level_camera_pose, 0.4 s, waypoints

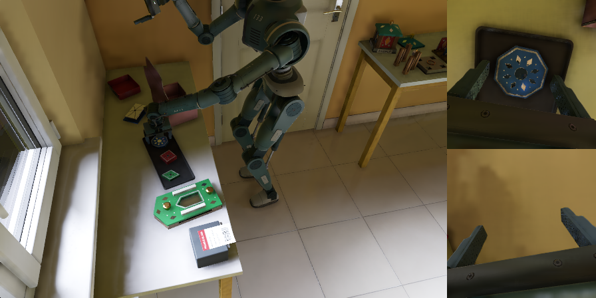R -416 649 1479, -87 21 -45, -18 -98 -10, 110. L -299 1070 1078, -9 97 23, 93 0 36, 90. Base. Camera 1100, 0 73 69, 100 0 0
R396662620413521455482402490110 L425767519491597523593500536090 B500500500

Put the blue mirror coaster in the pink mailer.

L425770520491597523593500536090
